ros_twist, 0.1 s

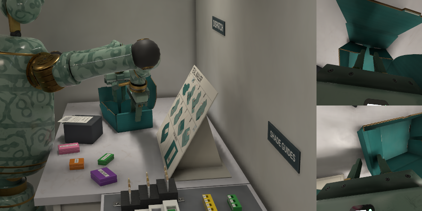R 455 -199 66, 13 32 -94, 34 87 35, 45. L 539 8 76, 1 0 -100, 92 -38 1, 26. Base. Camera -696 -1598 610, 65 71 -27, 73 -68 -3

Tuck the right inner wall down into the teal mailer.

right_twist: {linear: {x: -0.003, y: 0.002, z: -0.094}, angular: {x: -0.81, y: 0.30, z: 0.00}}
right_gripper: {position: 0.045}
left_twist: {linear: {x: 0.000, y: 0.000, z: 0.000}, angular: {x: 0.00, y: 0.00, z: 0.00}}
left_gripper: {position: 0.027}
cmd_vel: {linear: {x: 0.000, y: 0.000}, angular: {z: 0.00}}
